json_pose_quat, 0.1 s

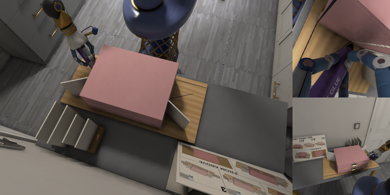R 439 -121 88, 19 43 -88, 97 5 24, 26, tips 0 -13 147, 19 11 145, -21 19 146. Base. Camera 756 323 807, -32 -18 -93, -40 92 -4
{"arm": {"position": [0.439, -0.121, 0.088], "rotation": [0.073, -0.650, -0.720, -0.230], "gripper": 0.026, "thumb": [0.000, -0.013, 0.147], "index": [0.019, 0.011, 0.145], "middle": [-0.021, 0.019, 0.146]}, "base": [0.000, 0.000, 0.000]}

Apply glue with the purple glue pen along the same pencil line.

{"arm": {"gripper": 0.009, "thumb": [0.000, 0.001, 0.140], "index": [0.006, 0.004, 0.138], "middle": [-0.009, 0.006, 0.140]}}
